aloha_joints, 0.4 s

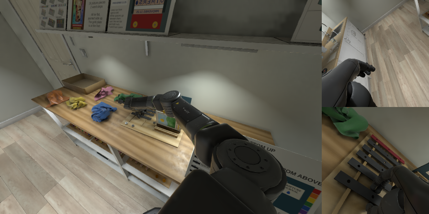R joints 78 29 -103 48 55 -72 102, 626 -374 24, 0 0 -100, 38 -93 0, 28, tips 15 26 124, 23 68 126, 7 69 125, -10 41 66, -21 39 59. L joints 101 94 -61 141 83 -106 70, 278 382 343, 0 0 -100, -87 -50 0, 96, tips 15 12 123, 21 -106 124, 4 -106 125, -13 -107 122, -28 -104 102. Torso joints 375. Base. Head -43 39. Camera 55 -58 619, 57 -54 -62, -68 -73 0
[1.758, 1.636, -1.069, 2.459, 1.457, -1.843, 1.229, 1.00, 0.015, 0.012, 0.123, 0.021, -0.106, 0.124, 0.004, -0.106, 0.125, -0.013, -0.107, 0.122, -0.028, -0.104, 0.102, 1.360, 0.499, -1.804, 0.843, 0.968, -1.252, 1.776, 0.29, 0.015, 0.026, 0.124, 0.023, 0.068, 0.126, 0.007, 0.069, 0.125, -0.010, 0.041, 0.066, -0.021, 0.039, 0.059, 0.375, 0.000, 0.000, 0.000, -0.753, 0.673]

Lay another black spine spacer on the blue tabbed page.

[1.758, 1.636, -1.069, 2.459, 1.457, -1.844, 1.229, 1.00, 0.015, 0.012, 0.123, 0.021, -0.106, 0.124, 0.004, -0.106, 0.125, -0.013, -0.107, 0.122, -0.028, -0.104, 0.102, 1.360, 0.500, -1.804, 0.844, 0.968, -1.253, 1.777, 0.17, 0.015, 0.031, 0.124, 0.023, 0.060, 0.126, 0.007, 0.060, 0.126, -0.010, 0.040, 0.066, -0.021, 0.039, 0.059, 0.375, 0.000, 0.000, 0.000, -0.751, 0.672]
